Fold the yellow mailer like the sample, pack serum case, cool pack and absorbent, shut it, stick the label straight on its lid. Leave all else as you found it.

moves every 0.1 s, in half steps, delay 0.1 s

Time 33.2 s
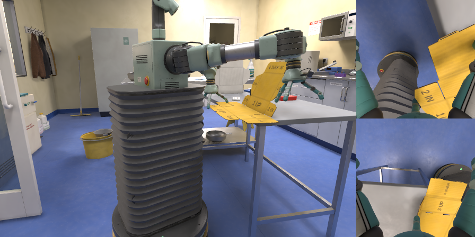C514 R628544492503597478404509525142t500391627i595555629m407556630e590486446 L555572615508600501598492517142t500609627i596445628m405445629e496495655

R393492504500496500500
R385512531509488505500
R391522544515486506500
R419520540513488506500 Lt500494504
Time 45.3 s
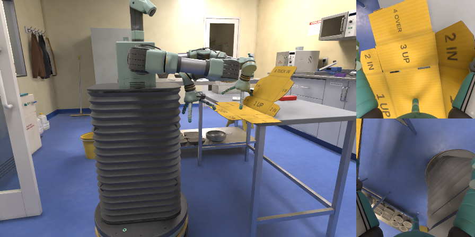C514 R522575546523597503404523486142t500391627i595555629m404555629e549509486 L592560591488593533591497542142t500608628i596445628m405444628e536490600

R526578537e494518529 L497514505518500499500t500501499
R550552527e500506500 L497516505516502500500m500502501
R555524516e502500486 L496518503t500502498m501503502
R541508506 Lm502504503
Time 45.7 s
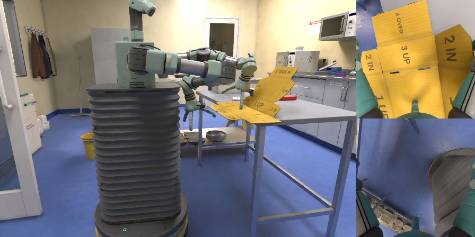C514 R526587552525597503404526486142t500391627i595555629m404555629e548512494 L593560591488592537591495542142t500608628i596445628m403442626e536491597

Lm502505504
Lt500502498m503506504
Lt500503498m503507504
Lm503507505
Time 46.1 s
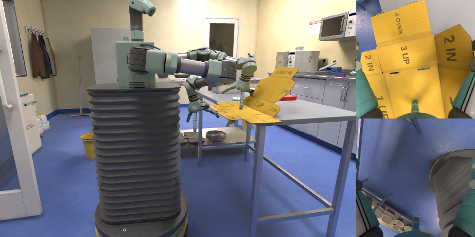C514 R530587552525597504404526486142t500391627i595555629m404555629e548511492 L593560591489592537591495541142t500608628i596445628m403442626e536491597

Lm503507504
Lm503507504
Lt500502498
R500500498 Lm503507504
Lm503508504
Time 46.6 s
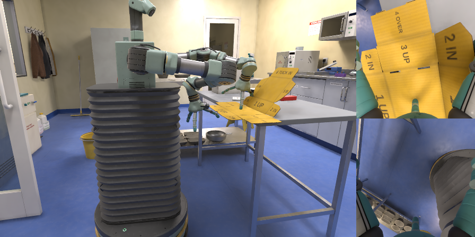C514 R530587552525597504404526486142t500391627i595555629m404555629e548511492 L592560591488593536591495541142t500609627i596445628m404444628e536491597

hold
hold
Lt500502497
hold
hold
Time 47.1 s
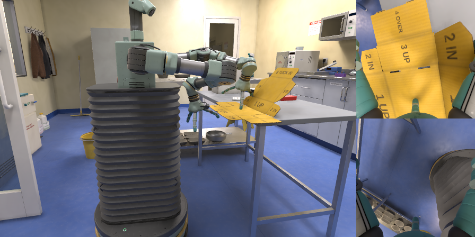C514 R530587552525597504404526486142t500391627i595555629m404555629e548511492 L592560591488593536591496541142t500609628i596445628m404444628e536491597

Lm502508504
Lt500504496
R500490500
R500462500500502500500 L495518505516498500500t500505495
R500432502500502502500
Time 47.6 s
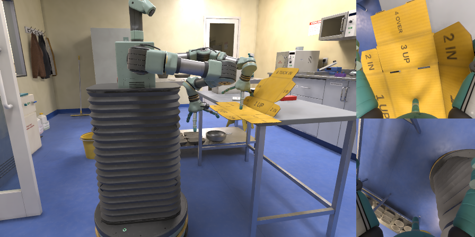C514 R530587552525597504404526486142t500391627i595555629m404555629e548511492 L592560591489593536591495541142t500607628i596445628m404444628e536491597

R504408501499502504500 Lt500506495m503508505
R511398504499500508500
R521396505498500512500t500498498 Lt500506494
R536400509498500516500 L495518505m503509505
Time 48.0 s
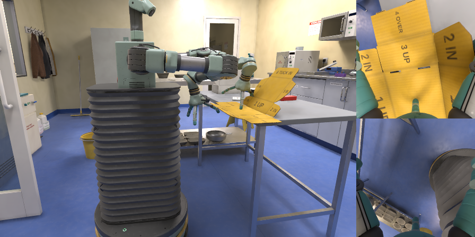C514 R530577552523597503404523487142t500394630i595555629m404555629e549504491 L593560591489593536591495541142t500608628i596445628m404444628e536490598

R554408510497498521500t500495495 Lm504508505
R570422512497498523500t500493494
R587444514497498523500t500492493
R597468516499498522500t500491493
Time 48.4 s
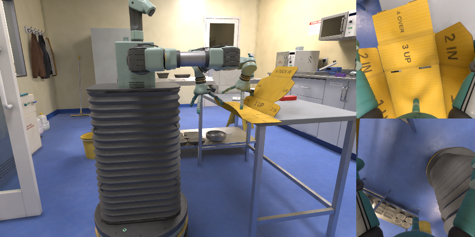C514 R536563553513599501402513487142t500395630i595555629m404555629e550495486 L593560591489593536591495541142t500608628i596445628m404446628e536490597

R601498515497498523500 Lt500506494m505505504
R593518513497500523500t500492493 L491520505514496500500
R568522508t500492493 L483524507512488498500
Rt500492492 L473526508509480495500m505504504
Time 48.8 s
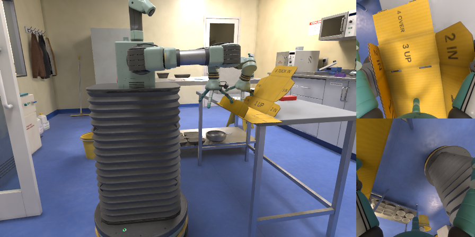C514 R549560555501600500401501487142t500393629i595555629m404555629e550494485 L593559591489593536591495542142t500609627i596445628m404447629e536490597

Rt500491492 L465526509509472491500
Rt500490491 L461528508508470487500t500505494m504502503
Rt500489490 L463526508510470484500m504501503
R501504494500498502500t500489490 L466526505512474484500m504500502
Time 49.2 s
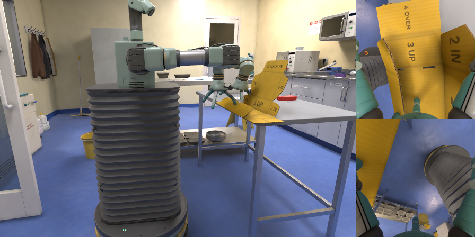C514 R553561555499600500401499487142t500394629i595555629m404555629e550495486 L589560591490594532585491552142t500609627i596445628m404449630e535489604

R477490469499498496500t500489490 L472524504513482490500
R453478438501498492500t500489490 Lt500507493m504499502
R436478408501500490500 Lm504499502
R431486389501500492500t500491491 Lm504498502
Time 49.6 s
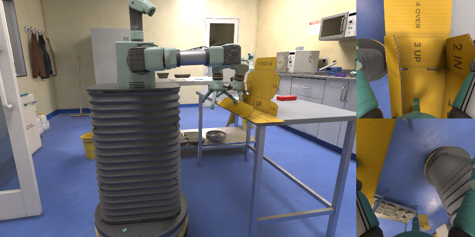C514 R551560553501600500401501486142t500390627i595555629m404555629e550494483 L586561591494595530577485562142t500608627i596445628m404447629e533488612

R440498377501502494500 L490518503
R453504384 Lt500507493
R469504416t500497497 Lm504499502
Rt500500499
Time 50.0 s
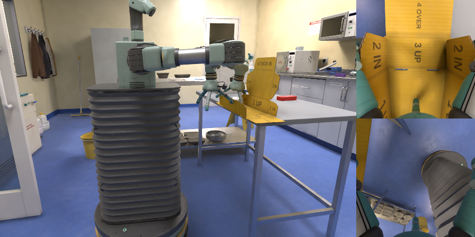C514 R542559536506600501401506486142t500390626i595555629m404555629e548492466 L586561591494595530576484563142t500609627i596445628m404446629e533488613

Rt500501500 Lm504498502
Lm504498502
Rt500499499
hold
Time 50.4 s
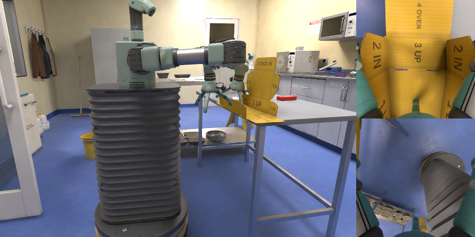C514 R540559530505600501401505487142t500392628i595555629m404555629e547493460 L586561591494595530576484563142t500609627i596445628m404445628e533488613

R502498488
R511496450500508500500
R519494410500516502500 Lm505498503
R526492377500522502500
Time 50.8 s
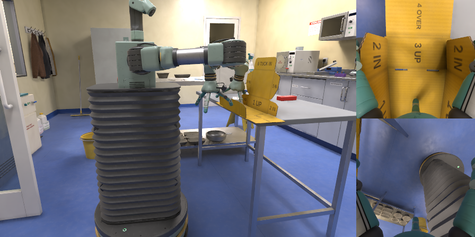C514 R541559527505600501401505488142t500391627i595555629m404555629e547492459 L586561591494595531576484563142t500609627i596445628m404445628e533488613

R533492366501526504500 Lt500507493
R545492368498528502500 Lm506499504
R563494380498530502500 Li500501501
R588498398496534501500
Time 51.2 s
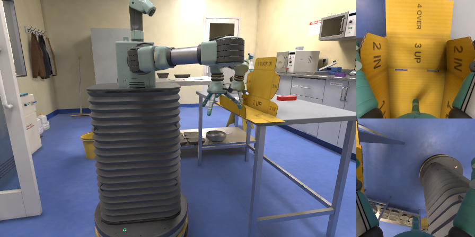C514 R546558507504600500400504502142t500391627i595555629m404555629e539492439 L586561591494595531576484563142t500609627i596445628m404444628e533488613

R607502416494536501500 Li499501501
R621504430492538501500 Lm507500504
R626506439490536501500 Lt500507494
R626510449492534501500
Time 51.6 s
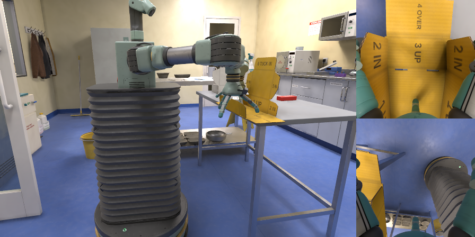C514 R562559494502600497402503520142t500391627i595555629m404555629e534491431 L586561591494595531576484563142t500609627i596445628m404445628e533488612

R624512466494528501500 Lt500506494m506499504
R622510490
R615506515 Lm505499503
R600500548 Lt500505494
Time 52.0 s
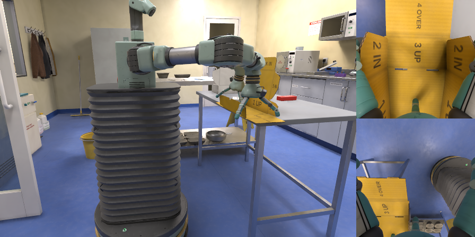C514 R581560488500600494406502534142t500391627i595555629m404555629e537492435 L586561591494595531576484563142t500610627i596445629m404444628e533488613

R576496576502502498500 Lt500505494i499500500
R541496599 Lt500505494m506500504
R504496609 Lt500505494i501499499
R461500603
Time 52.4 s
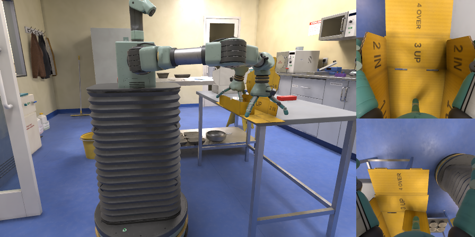C514 R593561499501600495406502534142t500391627i595555629m406555630e544492449 L586561591494595531576484563142t500609627i593446630m404444628e533488613

R438502584m497500498
R443502553500500500500 Li502499499
R472500518m498501498
R523492476m499501498
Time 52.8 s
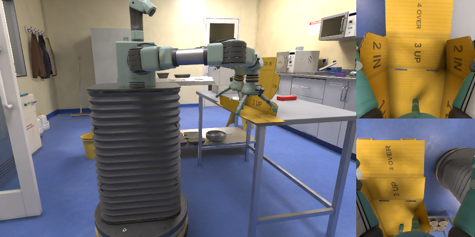C514 R586561511501600495406503535142t500391627i595555629m404554629e546493456 L586561591494595531576484563142t500608627i597444627m404445628e533488613

R558484441 Li498501502
R574472414498502498500m500501498 Li497502502m506500504
R575458406492506497500 Li497502502
R579434418485512494500m499502499 Li497502501
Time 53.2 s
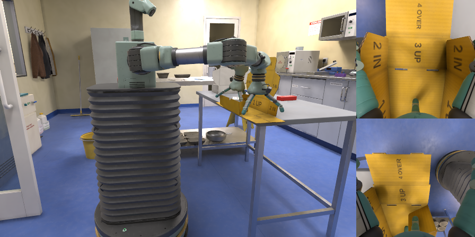C514 R593559503501600494406503535142t500391627i595555629m407553631e546492455 L586561591494595531576484563142t500608627i596444628m404445628e533488612

R585414433480518491500
R587404447478528489500 Lt500507494
R580410456480534489500 Li504498497
R565434472484532490500 Li505497495
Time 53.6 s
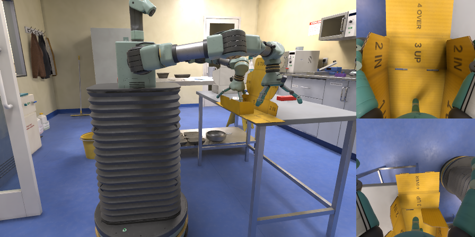C514 R606547492504599485411510544142t500391627i595555629m404555629e546485459 L586561591494595531576484563142t500609627i591448632m404445628e533488613

R549462487491524493500 Li505496495m506500504
R536484499495516495500 Lt500505494i504497496
R533492505497514496500 Li505496495
R529496506498512498500 Lt500504494
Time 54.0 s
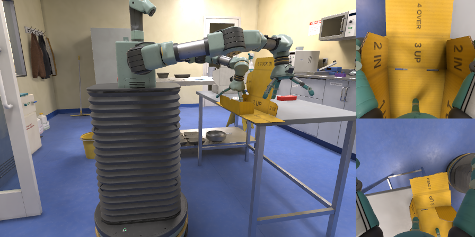C514 R614541489505598479418516555142t500391627i595555629m404555629e548481469 L586561591494595531576484563142t500609627i595445629m404445628e533488612

R529498506498512498500
R527500506500512500500 Lt500505494
R521498507500510498500e501544627
Re499538603 Lt500507494i502500498
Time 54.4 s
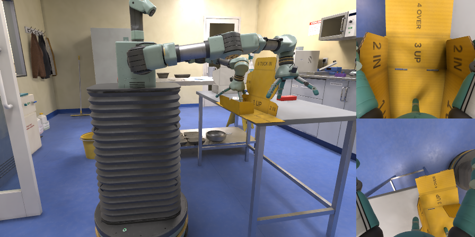C514 R619541490504598479421516560142t500391627i595555629m404555629e549484481 L586561591494595531576484563142t500607627i596444628m404445628e533488613

R501496504
hold
hold
Li502499498
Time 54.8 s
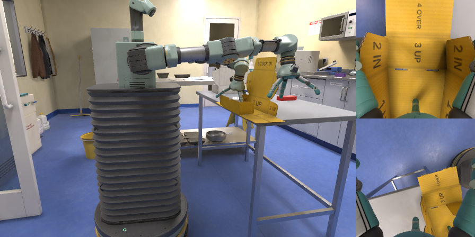C514 R621540491504598478423517561142t500391627i595555629m404555629e549488493 L586561591494595531576484563142t500609627i596445628m404445628e533488613

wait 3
Li501500499m507501505
R492498497e501496478 L490520501
R489498496500502500500e502488457 L490520499 B501499502
R485498492e504482443 L490520497513504506500i501500499 B502498504
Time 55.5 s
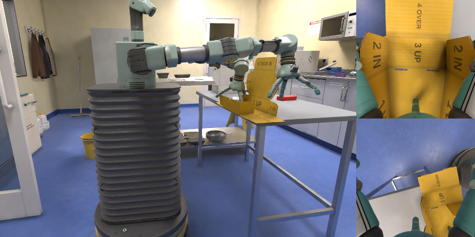C514 R621540491504598478423517561142t500391627i595555629m404555629e549488493 L586561591494595531576484563142t500609627i596445628m404445628e533488613

R482498488e501480437 L489520496513506506500i500500499 B503498505
R480500485500504500500 L489520494 B503497506
R477498483 L487520494513506506500 B504497507
R477498483502504500500 L487520492513506504500t500505495i503498497 B504496508
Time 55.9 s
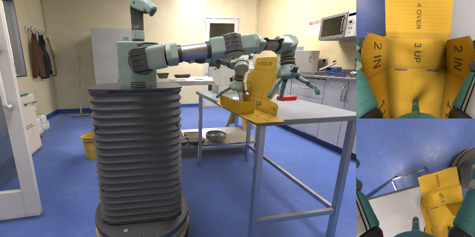C514 R621540491504597478423517561142t500391627i595555629m404555629e551485484 L586561591494595531576484563142t500609627i594446630m404444628e533488613

R477500481502504500500 L486520490513506504500 B505497508
R479500483 L487520492513506504500i504497496 B504497508
R480498485500504500500 L487520492513506506500 B504497507
R482498486 L487520494513506506500 B503497506
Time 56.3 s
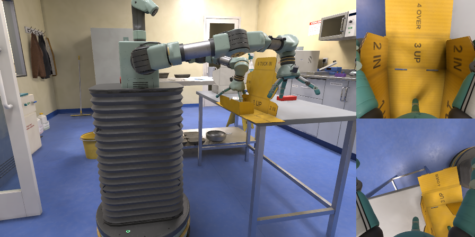C514 R621540491504598479423517561142t500391627i595555629m404555629e553482476 L586561591495595531576484563142t500609628i596445628m404444628e534488613

R484496488500504500500 Lt500505495 B503497505
R487498492 L488520498m506502505 B502498504
R491498495
Lt500504495
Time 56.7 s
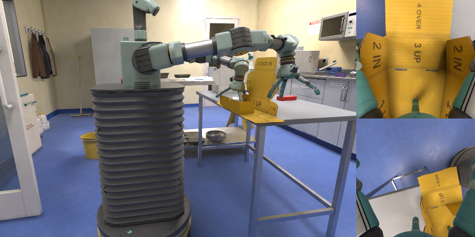C514 R621540491504598479423517561142t500391627i595555629m404555629e555481472 L586561591494595531576484563142t500609628i596444628m404444628e534488613

L490520501i502500498m507502505
Lm507502505
hold
Li502499498
hold
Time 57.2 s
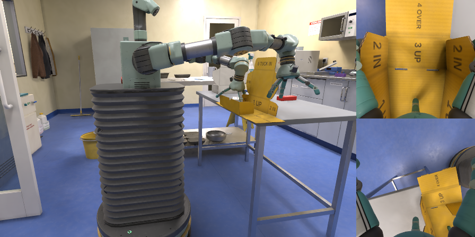C514 R621540491504598479423517562142t500391627i595555629m404555629e555481471 L586561591494595530576484563142t500607628i596445628m405445629e534488613

L490520503
hold
Li501499499
Li500499499
Lt500506495
Lm506502505
hold
R499504506500498500500 L498500500502500500500t500505495m506501504
